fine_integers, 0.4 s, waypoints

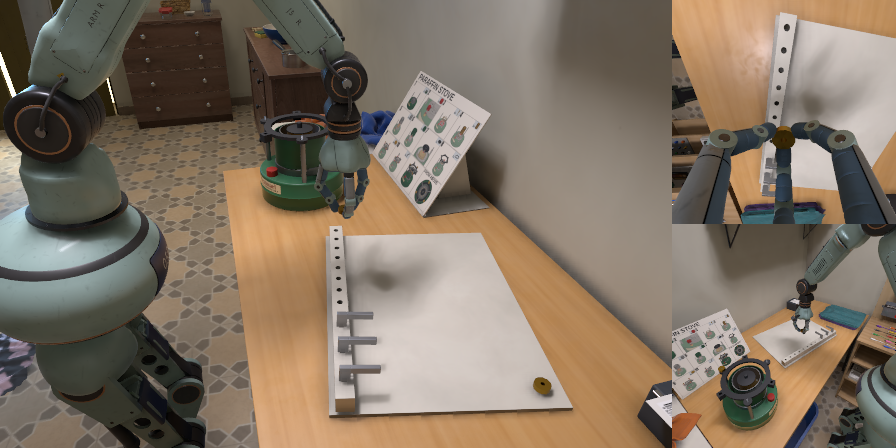R 459 -73 181, 1 -1 -100, 82 -57 1, 20, tips 0 -18 146, 15 9 146, -16 9 145. Base. Camera 239 -846 644, 21 82 -53, 97 -26 -1
45905,-7314,18087,27694,14571,33,2042,0,-1824,14571,1534,890,14564,-1623,921,14541,0,0,0

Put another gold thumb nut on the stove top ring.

44075,1927,19879,21616,22804,96,545,0,-348,13789,-182,-191,13560,69,4,13635,-2,-3,-1
